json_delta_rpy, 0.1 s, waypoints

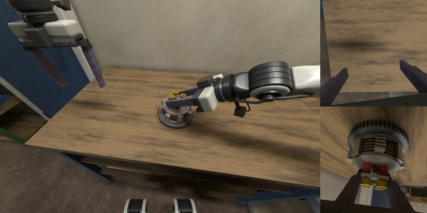R 460 -53 83, 47 64 -61, -81 59 0, 51. L 464 268 156, 0 0 -100, 0 -100 0, 128. Base. Head 0 46. Camera 151 -1 361, 70 0 -72, 0 -100 0

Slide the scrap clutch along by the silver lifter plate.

{"right": {"position": {"x": -7.7, "y": 13.1, "z": 0.0}, "rotation": {"roll": 0.0, "pitch": 0.0, "yaw": 1.2}, "grip": 0.63}, "left": {"position": {"x": -0.6, "y": 1.1, "z": -0.3}, "rotation": {"roll": -0.1, "pitch": 0.0, "yaw": 0.0}}, "base": {"forward": 0.3, "left": -0.4, "turn_left": 0.0}, "head": {"pan": 0.0, "tilt": -0.1}}
